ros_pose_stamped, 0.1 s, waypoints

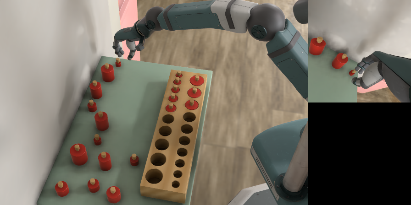R 580 492 75, 5 5 -100, 74 67 7, 21, tips 15 29 124, 24 65 125, 7 65 125. Base. Camera -516 673 1062, 64 -17 -75, -27 -96 -2
pose: {position: {x: 0.5798, y: 0.4924, z: 0.0750}, orientation: {x: 0.406, y: 0.913, z: 0.033, w: 0.013}}
gripper: {position: 0.0213}
thumb: {thumb_x: 0.0152, thumb_y: 0.0288, thumb_z: 0.1244}
index: {index_x: 0.0241, index_y: 0.0649, index_z: 0.1253}
middle: {middle_x: 0.0067, middle_y: 0.0652, middle_z: 0.1252}
base: {forward: 0.0000, left: 0.0000, turn_left: 0.000}

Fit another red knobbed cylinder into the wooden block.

pose: {position: {x: 0.6060, y: 0.5141, z: 0.0629}, orientation: {x: 0.404, y: 0.914, z: 0.036, w: 0.016}}
gripper: {position: 0.0219}
thumb: {thumb_x: 0.0155, thumb_y: 0.0283, thumb_z: 0.1244}
index: {index_x: 0.0242, index_y: 0.0654, index_z: 0.1253}
middle: {middle_x: 0.0067, middle_y: 0.0660, middle_z: 0.1253}
base: {forward: -0.0005, left: 0.0000, turn_left: 0.000}
